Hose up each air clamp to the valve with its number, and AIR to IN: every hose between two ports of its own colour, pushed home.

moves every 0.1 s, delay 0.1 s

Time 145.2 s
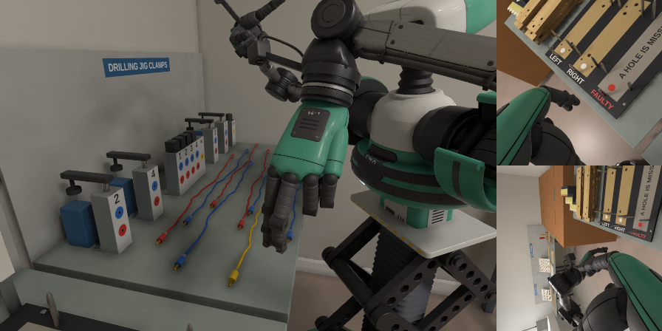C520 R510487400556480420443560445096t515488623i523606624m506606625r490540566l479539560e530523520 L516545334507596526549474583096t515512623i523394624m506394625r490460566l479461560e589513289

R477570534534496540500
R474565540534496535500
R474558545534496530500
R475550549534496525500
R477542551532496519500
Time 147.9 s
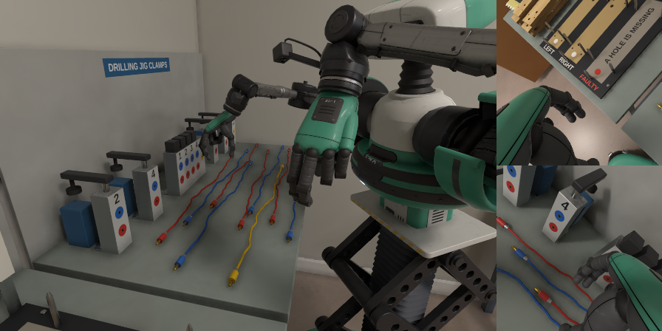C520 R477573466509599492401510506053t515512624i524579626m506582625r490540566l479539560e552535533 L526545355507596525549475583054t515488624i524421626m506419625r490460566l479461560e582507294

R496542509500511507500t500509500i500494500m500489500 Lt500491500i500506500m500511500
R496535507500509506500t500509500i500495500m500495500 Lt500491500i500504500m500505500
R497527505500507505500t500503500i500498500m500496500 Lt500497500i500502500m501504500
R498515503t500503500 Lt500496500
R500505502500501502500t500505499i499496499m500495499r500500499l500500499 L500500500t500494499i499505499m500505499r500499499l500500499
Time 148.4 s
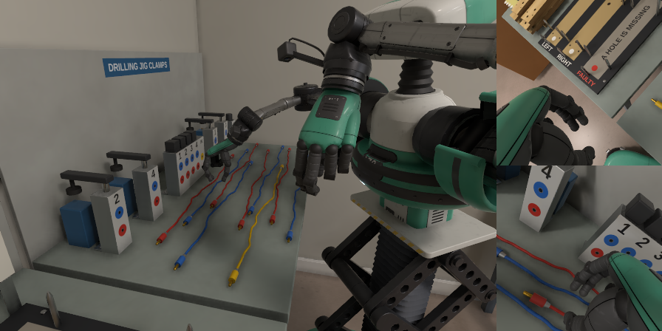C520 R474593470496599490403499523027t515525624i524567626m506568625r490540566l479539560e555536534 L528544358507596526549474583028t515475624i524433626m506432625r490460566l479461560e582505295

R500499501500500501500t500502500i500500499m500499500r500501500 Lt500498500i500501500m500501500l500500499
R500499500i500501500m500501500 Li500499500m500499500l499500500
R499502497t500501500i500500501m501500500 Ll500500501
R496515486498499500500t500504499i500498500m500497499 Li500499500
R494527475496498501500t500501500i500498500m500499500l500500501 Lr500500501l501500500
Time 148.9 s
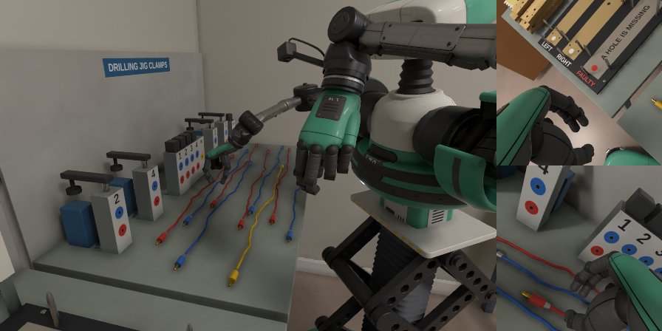C520 R474594470495599490403497524023t515528624i524566626m506566625r490541566l479539559e555536534 L528544358507596526549474583024t515472624i524434626m507434625r490459566l478461560e581505295

R495527480r500499500
R496519492
R496511499
R496508501
R498505501
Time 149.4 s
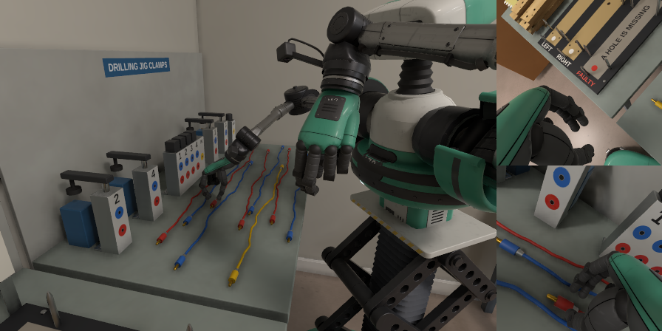C520 R472605462494599487403498523021t515529624i524564625m506565625r490540566l479539560e547538532 L528544358507596526549474583024t515473624i524433625m507433625r490459566l479461560e581505295

R499504500
R500504500
R500505500
R500506501
R500507501
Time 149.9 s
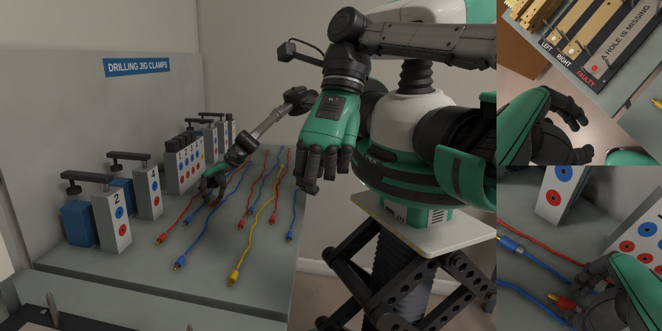C520 R471608462494599486403497522021t515529624i524564625m506565625r490540566l479539560e546539531 L528544358507596526549474583024t515473624i524433625m507433625r490459566l479461560e581505295

R500506501
hold
hold
R501502500t500503500i500497500m500498501
R501502499t500505500i500495500m500496501
Ri500494500
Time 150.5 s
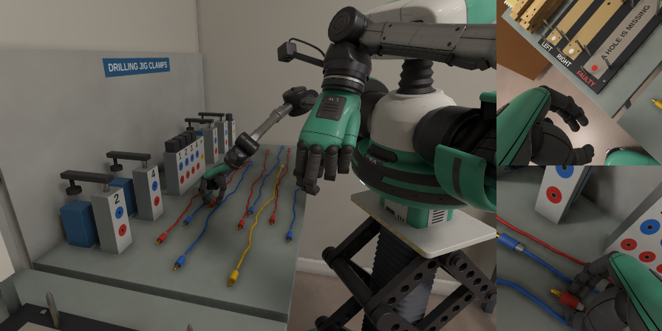C520 R471609463494599487403497523019t515530624i524563626m506564625r490540566l479539560e546539531 L528544358507596526549474583024t515473624i524433625m507433625r490459566l479461560e581505295

Rt500504500i500494500m500495500
Rt500499500i500499500m500495500
Rm500495500
Rm500495500
Rt501508498i499494498m500499499l500500499
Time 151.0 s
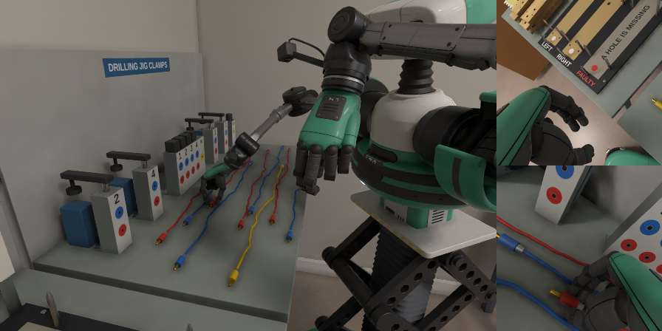C520 R471609462494599487403497523013t515531625i524560626m506557625r490540566l479539560e546539531 L528544358507596526549474583024t515473624i524433625m507433625r490459566l479461560e581505295

R502499500t502520494i498489497m500495497r500500498l500500498
R502494500t503529489i498486495m499491495r500500497l501500497
R500485500t503529488i497485494m499489494r500500497
R500480500i497484494m499488494r500500497l501501497
R500485499r500500497
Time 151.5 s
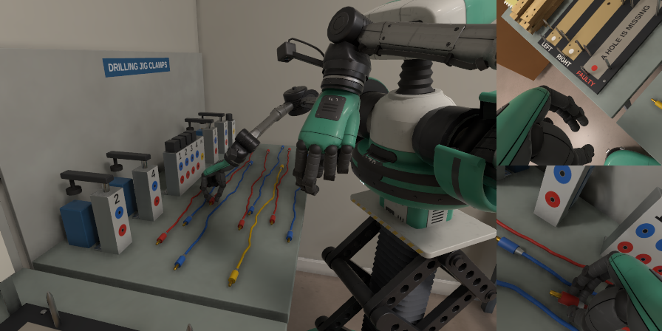C520 R471606463494599487403497523008t514534624i524558626m506557625r490540563l479539557e547539531 L528544358507596526549474583024t515473624i524433625m507433625r490459566l479461560e581505295

Rr500500497l501500498
Rt504528488m499487494r500500497l500500498
R500500500
R500499500i497483493r500501497l500500498
R497493487
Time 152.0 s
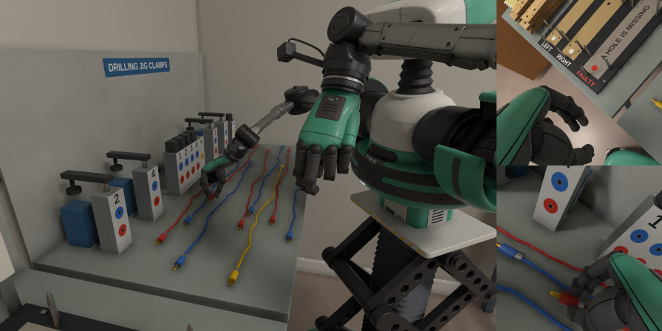C520 R471603462494599487403497523008t514534624i524558626m506557625r490540559l479540554e548538532 L528544358507596526549474583024t515473624i524433625m507433625r490459566l479461560e582505295

R492486468l500501498
R487487453e457500479
R485493447t504529488i495484494r499501499
R488495453499503500500
R494494463498506500500
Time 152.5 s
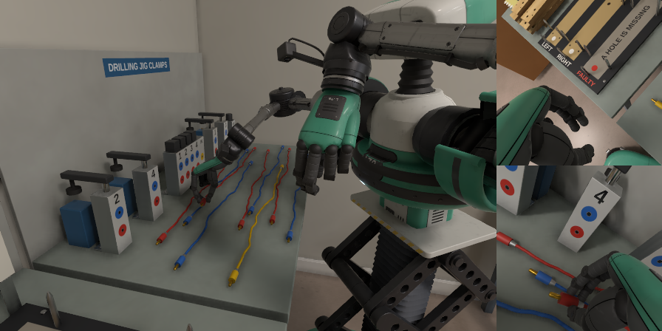C520 R466599443494599487403497523008t514534624i525557626m507557625r490541557l478541552e532539523 L528544358507596526549474583024t515473624i524433625m507433625r490459566l479461560e581505295

R499491483496511500500m499486493r500502499l500501499
R504490502494515500500
R507492514494518500500
R508493517494518500500
R507495517494518500500
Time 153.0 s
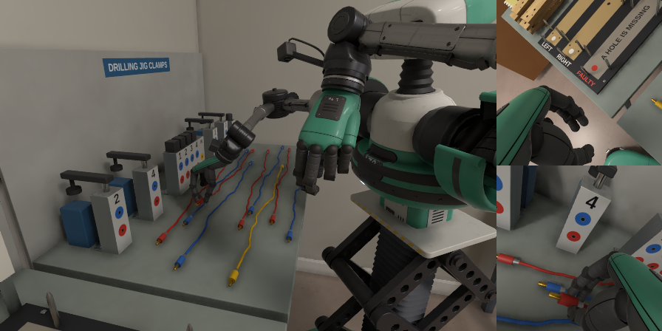C520 R467594439490597480411501546008t514534624i524557626m508557625r490543556l478542551e525539517 L528544358507596526549474583024t515473624i524433625m507433625r490459566l479461560e581505295

R507497518494518500500
R506498518494519500500
R506498518494519500500
R506499518494518500500
R506500518494518500500
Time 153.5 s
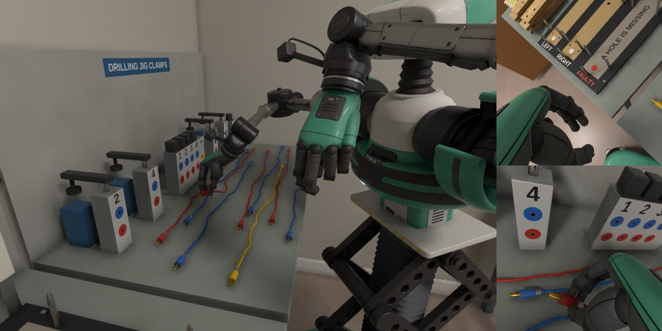C520 R470593449483595473431508572008t514534624i524557626m508557625r490543556l478542551e530539521 L528544358507596526549474583024t515473624i524433625m507433625r490459566l479461560e582505295

R506500518494519500500
R507500518494519499500
R507500518494518499500
R506500517494518500500
R505500518494518500500
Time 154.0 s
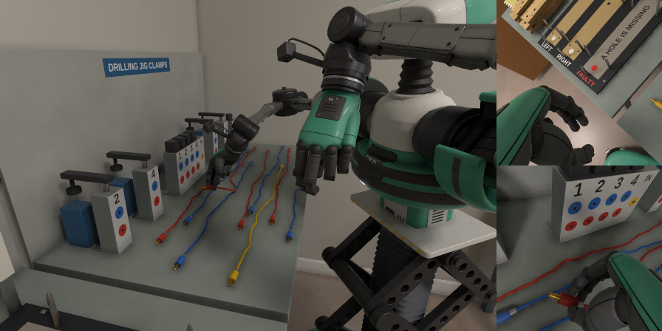C520 R472593458474591469459518589008t514534624i524557626m508557625r490543556l478542551e535539525 L528544358507596526549474583024t515473624i524433625m507433625r490459566l479461560e581505295

R504501518495518500500
R503501518495519500500
R502502518494519499500
R501502518494518499500
R500503518494518500500
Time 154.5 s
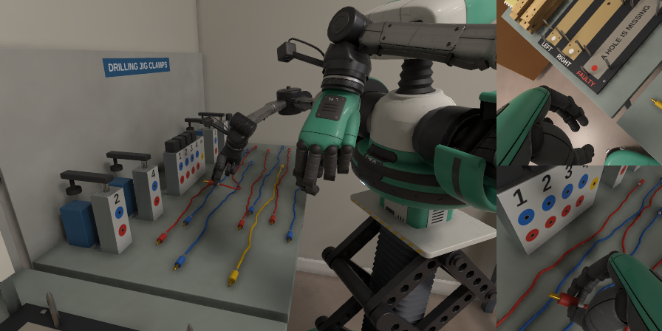C520 R473594468464588470491528595008t514534624i524557626m508557625r490543556l478542551e539538527 L528544358507596526549474583024t515473624i524433625m507433625r490459566l479461560e582505295

R498503518494518500500
R495504517494518500500
R486506517495515500500
R476510518497510500500
R471511516498505500500
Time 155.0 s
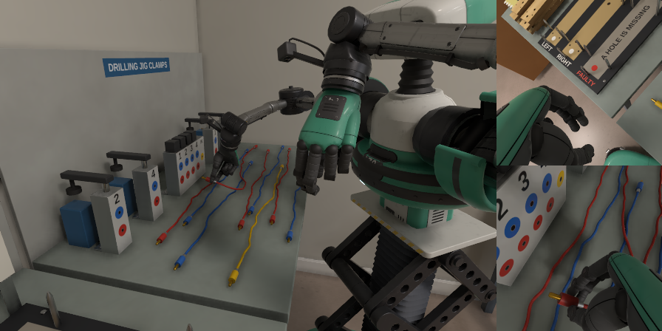C520 R469596477456586473519538590008t514534624i524557626m508557625r490543556l478542551e541538529 L528544358507596526549474583024t515473624i524433625m507433625r490459566l479461560e582505295

R472510512e489501494
R481506506e491499495
R492501503
hold
R501499500
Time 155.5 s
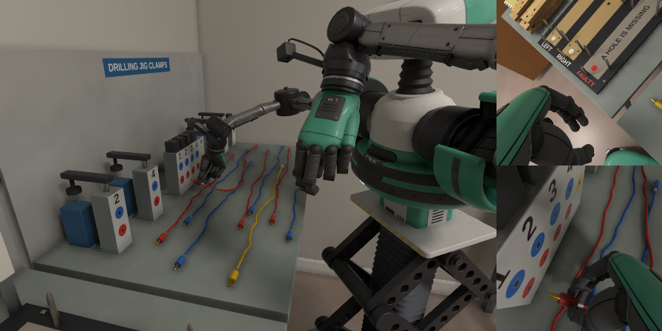C520 R459600481455585473522539589008t514534624i524557626m508557625r490543556l478542551e537539526 L528544358507596526549474583024t515473624i524433625m507433625r490459566l479461560e581505295

hold
hold
R493502501
R486504502
R484503503500501500500
R487501503
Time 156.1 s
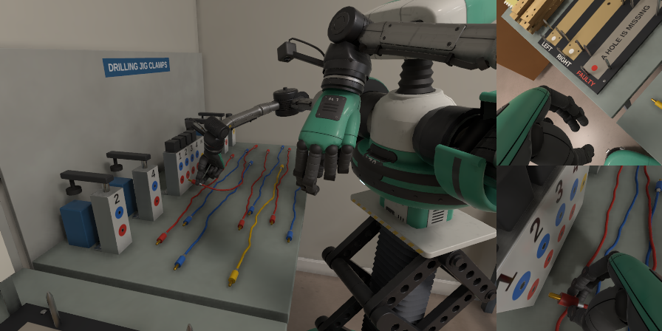C520 R456601481455585474522539589008t514534624i524557626m508557625r490543556l478542551e535539525 L528544358507596526549474583024t515473624i524433625m507433625r490459566l479461560e582505295

R491499503
R494499502
R496499501
R497499500
hold
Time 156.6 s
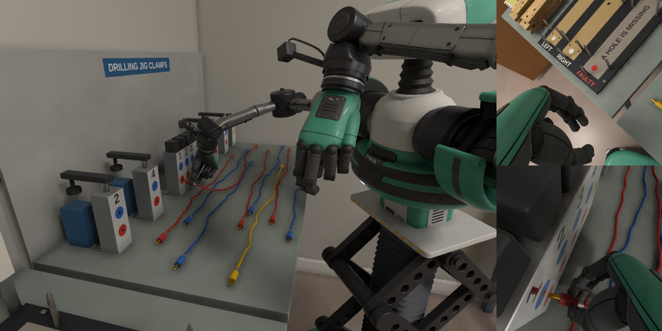C520 R451601482455585474522539589008t514534624i524557626m508557625r490543556l478542551e533540523 L528544358507596526549474583024t515473624i524433625m507433625r490459566l479461560e582505295

hold
R500500501
hold
hold
R499498500498501495500
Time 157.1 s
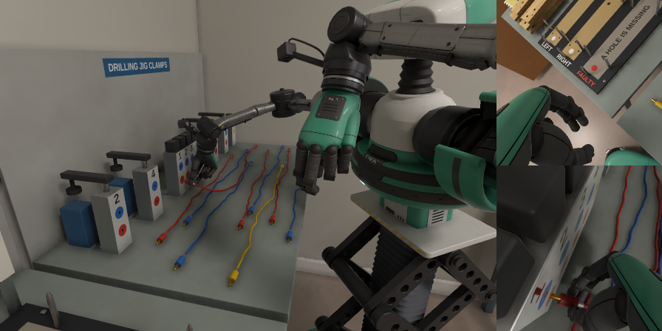C520 R451601482455585474522539589008t513534624i524557626m508557625r490543556l478542551e532540523 L528544358507596526549474583024t515473624i524433625m507433625r490459566l479461560e582505295

R497496500496502490500
R496494499496503487500
R495494500496503487500
R493494500495503487500
R492494500495503488500
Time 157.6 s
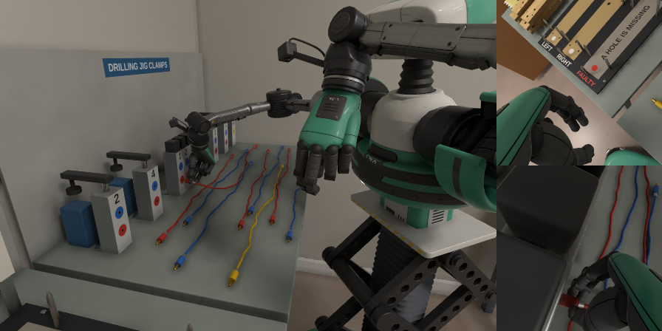C520 R450599482469591471532539586008t513534624i524557626m508557625r490543556l478542551e528540519 L528544358507596526549474583024t515473624i524433625m507433625r490459566l479461560e582505295

R493495500497502493500
hold
hold
hold
R493498499500503500500t507536483i495480491m497482491
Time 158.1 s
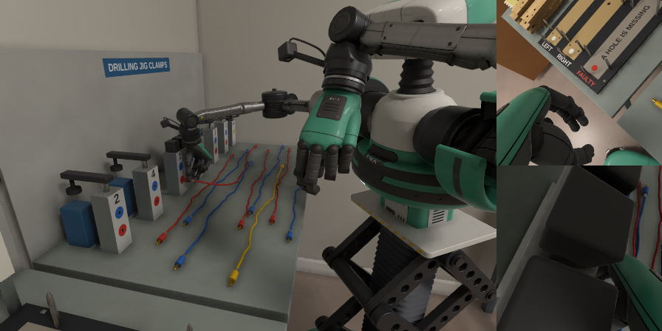C520 R449598482479592468539538584008t512535624i524557626m508558625r490543556l478542551e524539515 L528544358507596526549474583024t515473624i524433625m507433625r490459566l479461560e582505295

R489498498499506499500t508538481i495479490m497481490
R486497497499508499500i498478490
R485496497499509500500
R484496498
R483497499500501504500
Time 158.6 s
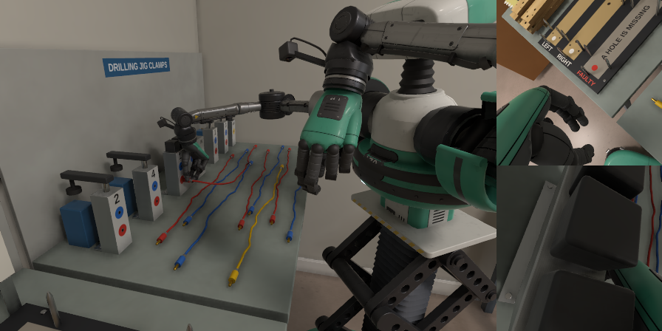C520 R447597482479593469549537579007t510537623i521559627m506559626r490543556l478542551e520540512 L529544358507596526549474583024t515473624i524433625m507433625r490459566l479461560e581505295

R484498501501494506500
R486499503501488508500t510534482i499474489m500477489
R487499504501486509500
R490498504501487508500
R490498503501494505500
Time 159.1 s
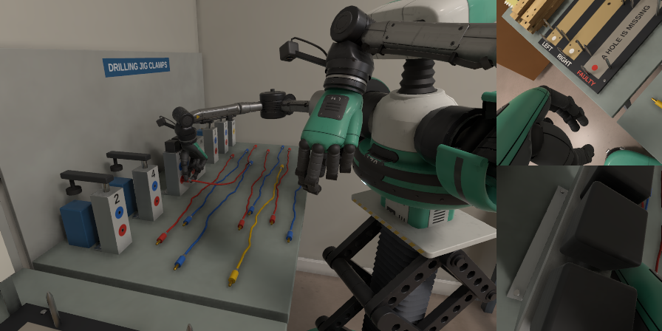C520 R446597482477592468537539584006t509539623i527559627m503561626r490543556l478542551e522540514 L529544358507596526549474583024t515473624i524433625m507433625r490459566l479461560e582505295

R490497501500501502500
R495498500499503500500t510536481m502478489
R501500499499502499500
R503501499500502499500
R503501499500502499500
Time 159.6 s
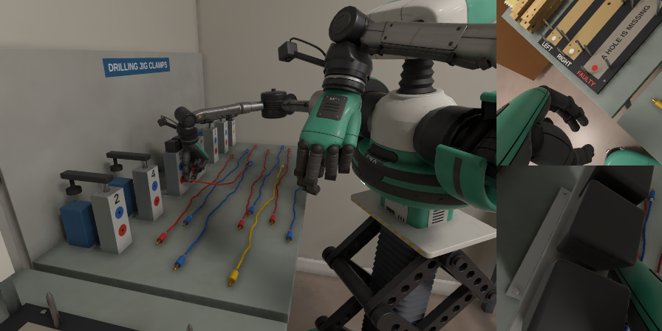C520 R447597483478592468536539585006t512537624i529558626m506559627r490543556l478542551e523540515 L528544358507596526549474583024t515473624i524433625m507433625r490459566l479461560e581505295

R503501498t507538480i489477490m498477487
R502501499500500500500
hold
hold
R503501498
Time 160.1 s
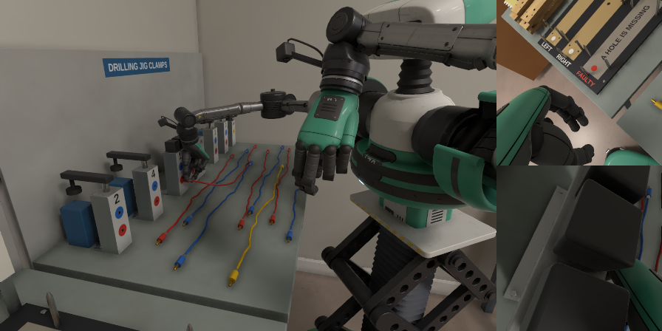C520 R447597483478592468539538584006t512537624i528556626m505558627r490543556l478542551e523540515 L528545358507596526549474583024t515473624i524433625m507433625r490459566l479461560e581505295

Rt506528487i492485493m500484491r500499502l500499501
Rt504507497i495499498m501498496r500499504l501498505
Rt503492500i497508499m501507498r500497507l501498508
Rt503490500i500509499m500508498r500498508
Rt502490500i500509499m500509500r500499505
Rt501495501i499505500m500504501r500500502l500500502
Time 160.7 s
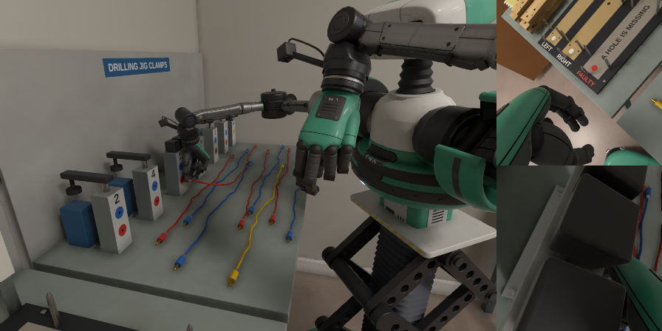C520 R448598482478592468538538584017t515531624i524563625m506564625r490540563l479539558e523540515 L528544358507596526549474583024t515473624i524433625m507433625r490459566l479461560e582505295

Ri499501500m500500501r500500501
Rt499501500r500500501
Rm500499500
R501498500
R502492499
R505485498
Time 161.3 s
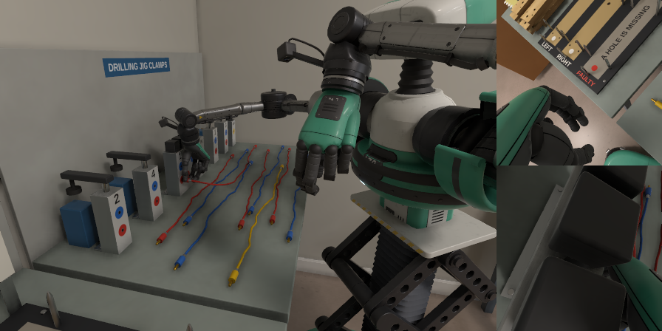C520 R448598482478592468539538584025t515527624i524567625m506567625r490540566l478539560e523540515 L528544358507596526549474583024t515473624i524433625m507433625r490459566l479461560e582505295

R513481496
R523480494
R532483491
R538488489
R541493488
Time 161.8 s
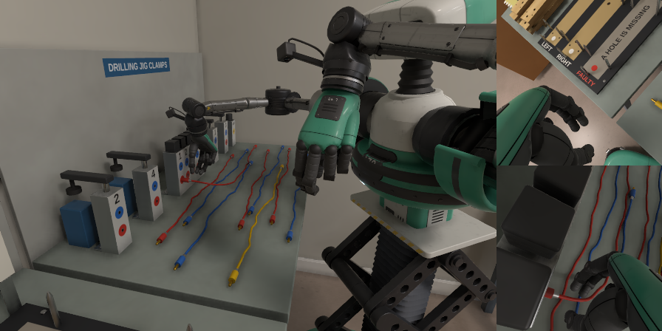C520 R457589480478592468538538584025t515527624i524567625m506567625r490540566l478539560e528537520 L528544358507596526549474583024t515473624i524433625m507433625r490459566l479461560e581505295

R539495489
R525497493
R510498497
hold
hold
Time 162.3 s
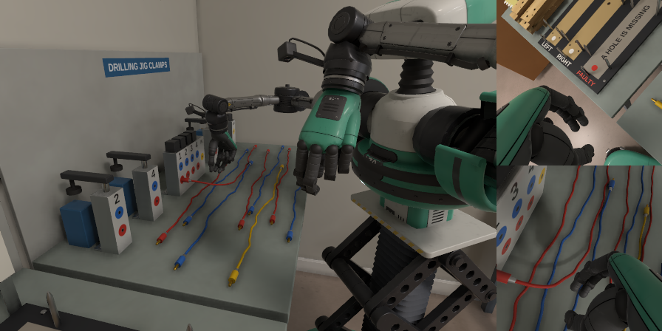C520 R472586476477592468538538584025t515527624i524567625m506567625r490540566l478539560e535537525 L528544358507596526549474583024t515473624i524433625m507433625r490459566l479461560e582505295

R500501493502492500500
R502502487504485501500
R503503483504482502500e495497497
R503503483504481503500
R501503483505481503500
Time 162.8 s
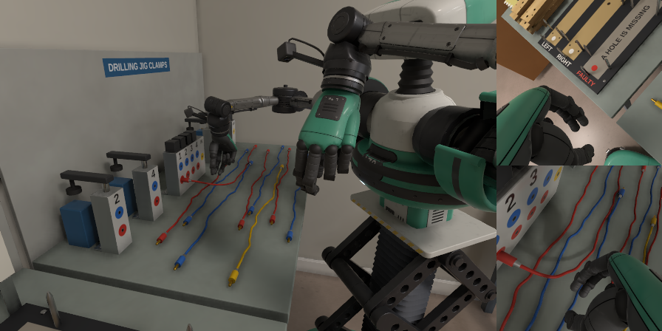C520 R473587472482593469523535591025t515527624i524567625m506567625r490540566l478539560e534536524 L528544358507596526549474583024t515473624i524433625m507433625r490459566l479461560e581505295

R501503483505481502500
R499503483504481502500
R498503483504481503500
R497503484505481503500
R496503484505482503500
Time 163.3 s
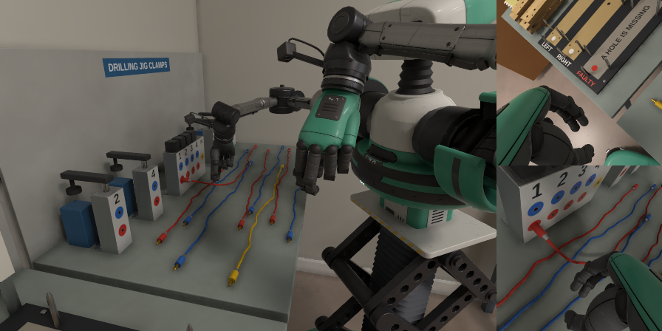C520 R473589463488595471488527595025t515527624i524567625m506567625r490540566l478539560e530537522 L528544358507596526549474583024t515473624i524433625m507433625r490459566l479461560e581505295

R495503484504482502500
R495503483504481502500
R495503484505481503500
R496504484505481503500
R496503484504482503500
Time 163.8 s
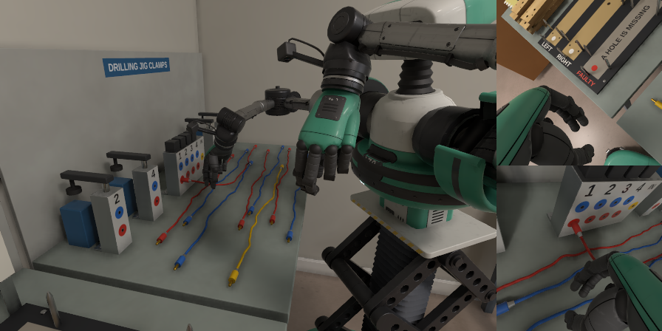C520 R471591454492597476455518588025t515527624i524567625m506567625r490540566l478539560e527538518 L528544358507596526549474583024t515473624i524433625m507433625r490459566l479461560e581505295

R495503483504482502500
R494503484505481502500
R493503485505481503500
R491503486504481503500
R489503488504482503500
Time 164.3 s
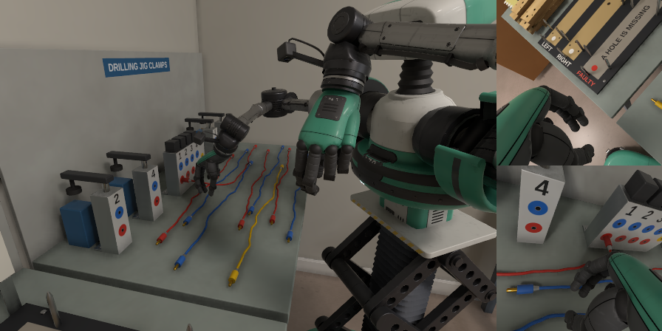C520 R469593446495598483428508569025t515527624i524567625m506567625r490540566l478539560e524538515 L528544358507596526549474583024t515473624i524433625m507433625r490459566l479461560e581505295

R486502491504482503500
R484501494504481503500e499496498
R484501495504481502500
R485501496504483502500
R491501498503489502500
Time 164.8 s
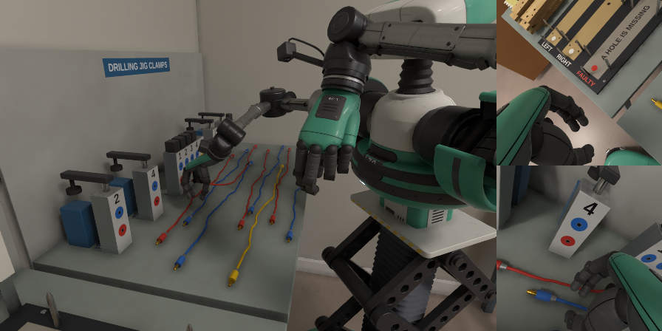C520 R461594441495599489409500541025t515527624i524567625m506567625r490540566l478539560e523538514 L528544358507596526549474583024t515473624i524433625m507433625r490459566l479461560e582505295

hold
hold
hold
R496520491500497500500
R493538484500494500500
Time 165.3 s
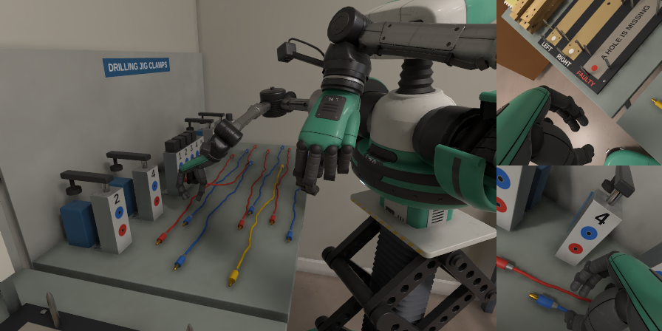C520 R459594441494599491405497531025t515527624i524567625m506567625r490540566l478539560e523538515 L528544358507596526549474583024t515473624i524433625m507433625r490459566l479461560e582505295

R494538487500495500500
R497524494500498500500
R500514499
R502509500
R501505500
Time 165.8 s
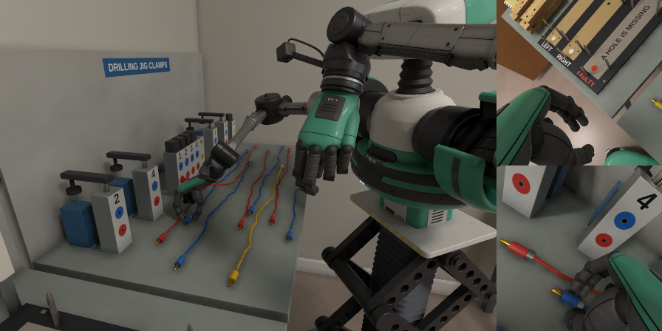C520 R457609436496600491403498526025t515527624i524567625m506567625r490540566l478539560e519543510 L528544358507596526549474583024t515473624i524433625m507433625r490459566l479461560e581505295

hold
hold
Rt501505499i500498499m500498499
Rt502514497i499493499m500493498r500501498l501500498
Rt503524492i498489497m500489496r500500497
Rt502523491i498489497m499489496l501500497
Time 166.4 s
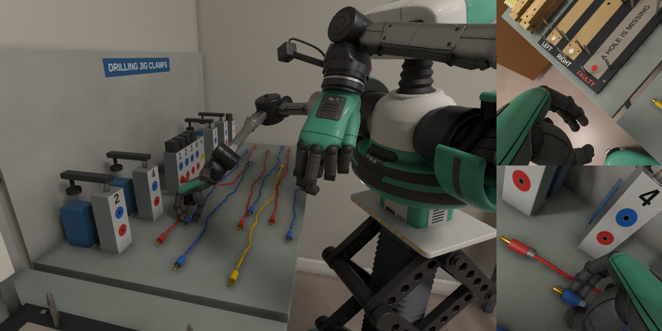C520 R457610436495599491403497526018t515531623i523565624m506564624r490540565l479539559e519543510 L528544358507596526549474583024t515473624i524433625m507433625r490459566l479461560e582505295

Rt502519493i499489497m499490497r500500497
Ri499488496r500500497l500500498
Ri499487496r500500497l500500498
Rt502520492m500489496r500500497l500500498
Rt502521491l500501498
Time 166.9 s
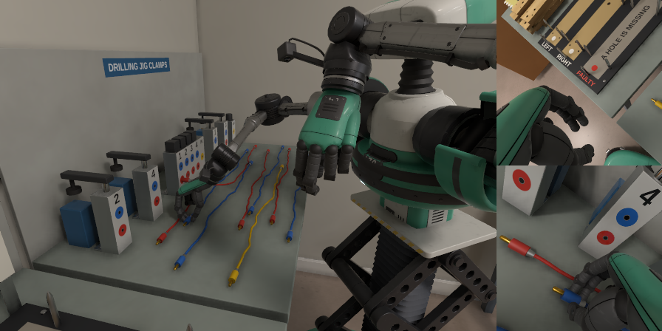C520 R457610436495599491403497526009t516537622i523562625m505560624r490540561l479539556e519543510 L528544358507596526549474583024t515473624i524433625m507433625r490459566l479461560e582505295

Ri498487496m500489496r500501497l500501498
R500501500499500500500
R501498501496500501500t502522491l500501498
R501493501492500502500
R500488502487500504500t502520492i498488496r499501499l500501498
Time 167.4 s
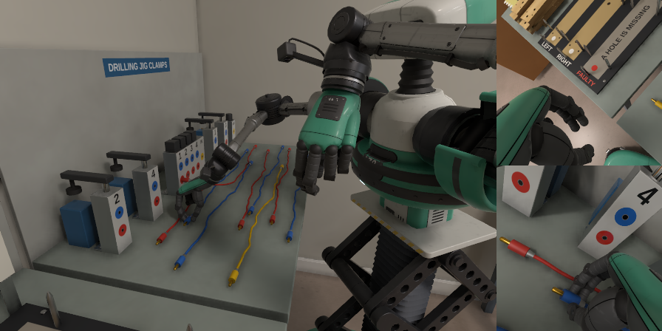C520 R457609436494599488403498526009t516537623i523561625m506560624r490541557l478541552e520543511 L528544358507596526549474583024t515473624i524433625m507433625r490459566l479461560e582505295

R501484503483500505500t501515495i499490497m500492497
R503483504481500506500
R503483504481501506500r500502499
R507484504485504504500
R510484504488509501500
